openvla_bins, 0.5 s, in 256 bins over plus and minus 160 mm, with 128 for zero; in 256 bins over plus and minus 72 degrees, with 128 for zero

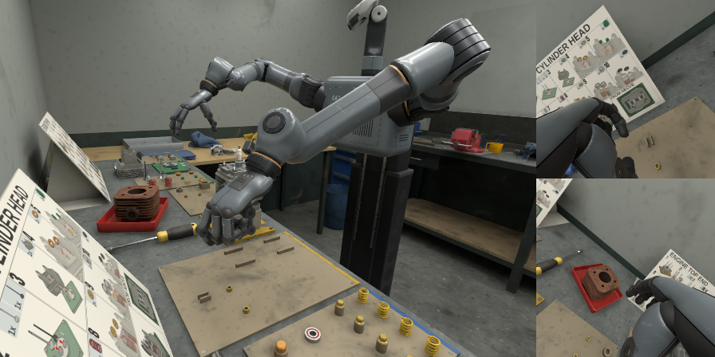R -243 -160 987, -2 95 31, -83 16 -54, 96, tips 17 -21 118, 30 113 120, 6 114 121, -19 114 117. L -70 116 535, -3 95 30, 73 -18 66, 15, tips 17 -24 108, 26 -68 109, 6 -44 75, -13 -40 67. Base. Camera 379, 4 -95 -29

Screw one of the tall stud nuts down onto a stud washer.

128 128 128 128 128 128 255 128 128 128 128 128 128 128 128 128 128 128 128 126 186 146 128 128 128 21 128 127 127 127 132 127 128 128 128 128 128 127 128 128 128
